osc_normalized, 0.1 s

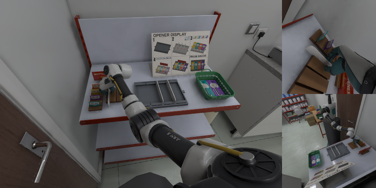R 676 -159 886, 32 -13 -94, 38 93 0, 18, tips 15 31 125, 24 63 125, 6 63 125, -10 40 66, -21 39 60. Base. Head -29 45. Camera 74 -43 1480, 60 -35 -72, -49 -87 1

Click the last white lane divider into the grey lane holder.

[0.000, 0.000, 0.000, 0.000, 0.000, 0.000, 0.77, 0.000, 0.037, 0.000, 0.000, -0.025, 0.000, 0.000, -0.033, 0.001, 0.000, 0.000, 0.000, 0.000, 0.000, 0.000, 0.000, 0.000, 0.000, 0.000, 0.000]
